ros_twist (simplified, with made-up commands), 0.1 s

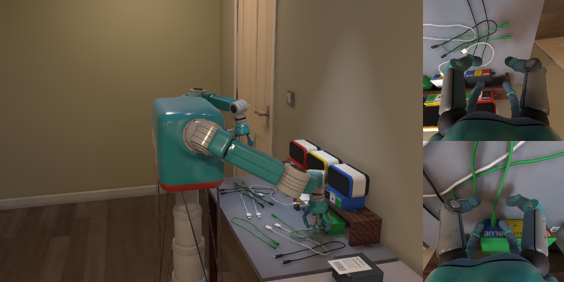R 496 -221 31, 8 1 -100, 69 72 6, 46, tips 0 -37 123, 36 0 123, 0 22 120, -35 0 123. L 350 330 218, 15 -1 -99, -61 78 -10, 55, tips 0 34 123, 34 0 123, 0 -34 123, -34 0 123. Base. Camera -229 -1583 816, 20 94 -27, 98 -21 -1

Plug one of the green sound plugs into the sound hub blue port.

right_twist: {linear: {x: -0.002, y: -0.002, z: 0.003}, angular: {x: 0.00, y: 0.00, z: 0.00}}
right_gripper: {position: 0.074}
right_thumb: {thumb_x: 0.000, thumb_y: 0.000, thumb_z: 0.000}
right_index: {index_x: 0.000, index_y: 0.000, index_z: 0.000}
right_middle: {middle_x: 0.000, middle_y: 0.029, middle_z: -0.001}
right_ring: {ring_x: 0.035, ring_y: 0.000, ring_z: 0.005}
left_twist: {linear: {x: 0.000, y: 0.000, z: 0.000}, angular: {x: 0.00, y: 0.00, z: 0.00}}
left_gripper: {position: 0.054}
left_thumb: {thumb_x: 0.000, thumb_y: 0.000, thumb_z: 0.000}
left_index: {index_x: 0.000, index_y: 0.000, index_z: 0.000}
left_middle: {middle_x: 0.000, middle_y: 0.000, middle_z: 0.000}
left_ring: {ring_x: 0.000, ring_y: 0.000, ring_z: 0.000}
cmd_vel: {linear: {x: 0.000, y: 0.000}, angular: {z: 0.00}}
